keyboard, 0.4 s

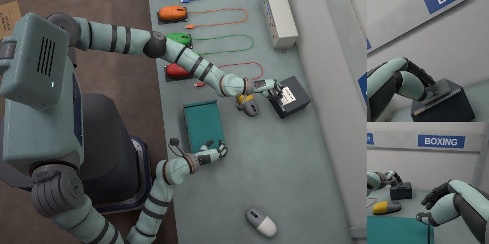R 109 1040 305, 32 64 70, 94 -29 -17, 16, tips 12 24 105, 18 53 105, 4 53 105. L 347 1077 492, 70 69 -21, -71 61 -35, 0, tips 13 -30 105, 18 -44 106, 4 -42 105. Base. Camera 1182, 0 94 34, 100 0 0

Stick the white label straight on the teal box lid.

R> x1 L> a18 r49 s7 e1 x1 thumb 0 -4 -1 index 0 3 -1 middle 0 2 -1
